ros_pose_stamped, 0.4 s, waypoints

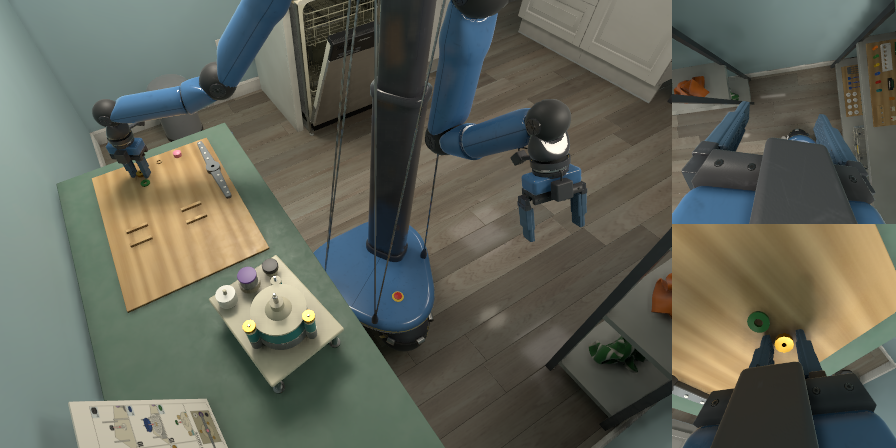R 404 -641 22, 0 0 -100, 39 -92 0, 34. L 254 497 237, 24 40 -88, 66 -73 -15, 94. Base. Camera 932 397 930, -54 -33 -78, -49 87 -4
right_pose: {position: {x: 0.4042, y: -0.6412, z: 0.0216}, orientation: {x: -0.980, y: -0.199, z: 0.000, w: 0.000}}
right_gripper: {position: 0.0340}
left_pose: {position: {x: 0.2543, y: 0.4968, z: 0.2373}, orientation: {x: -0.912, y: -0.333, z: -0.189, w: 0.150}}
left_gripper: {position: 0.0940}
base: {forward: 0.0000, left: 0.0000, turn_left: 0.000}

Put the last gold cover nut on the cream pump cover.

right_pose: {position: {x: 0.4043, y: -0.6412, z: 0.0217}, orientation: {x: -0.980, y: -0.199, z: 0.000, w: 0.000}}
right_gripper: {position: 0.0160}
left_pose: {position: {x: 0.2545, y: 0.4967, z: 0.2372}, orientation: {x: -0.912, y: -0.333, z: -0.189, w: 0.150}}
base: {forward: -0.0001, left: 0.0000, turn_left: 0.000}
